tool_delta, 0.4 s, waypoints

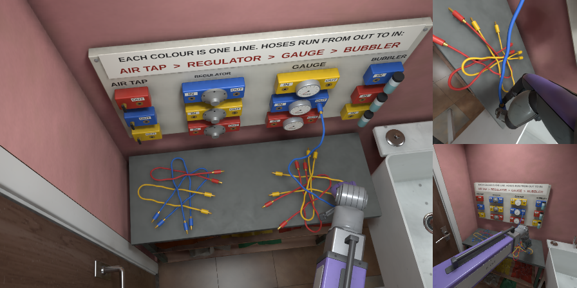R 406 1181 291, 43 84 -32, -15 42 89, 0, tips 17 34 122, 16 59 122, 7 33 70, -8 28 65, -17 31 56. Base. Camera 1277, 0 92 40, 100 0 0

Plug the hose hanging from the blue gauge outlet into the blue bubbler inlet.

R475499470502462465500t501514495i501489497m500500501r500500499l501500502 B500500500
